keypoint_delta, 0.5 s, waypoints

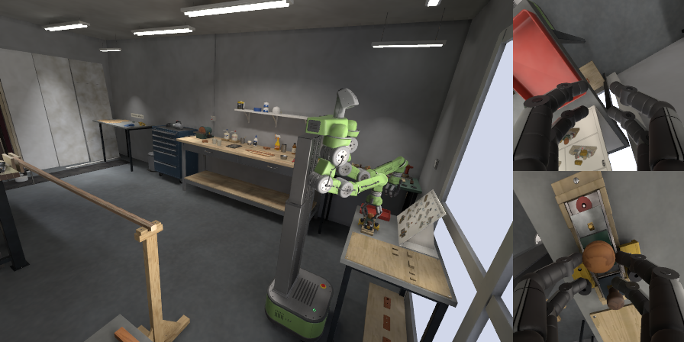R 814 694 1332, 0 100 0, 69 0 -73, 37, tips 19 -26 147, 18 28 147, -18 25 146, -18 -24 146. L 1081 631 1581, 0 100 0, 89 0 46, 26, tips 18 21 146, 18 -21 147, -18 -21 147, -18 21 147. Base. Camera 766, 3 32 95, 100 -8 0

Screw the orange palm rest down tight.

R499500502516500491482500509t500508498i500486496m500490497r500510497 L500500500496500498504500502t500500500i500500500m500500500r500500500 B500500500
